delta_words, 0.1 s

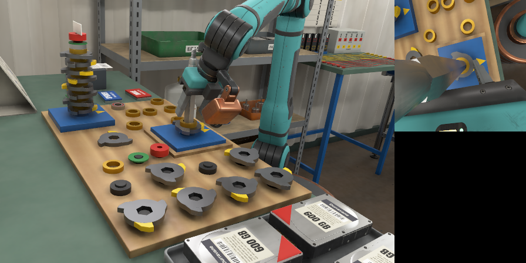R 9 298 871, -29 89 35, 85 7 53, 58. Camera 1255, 3 38 93, 100 -8 0

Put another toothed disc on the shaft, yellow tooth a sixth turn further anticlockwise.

R right 12 up 12 near 33 ccw 2
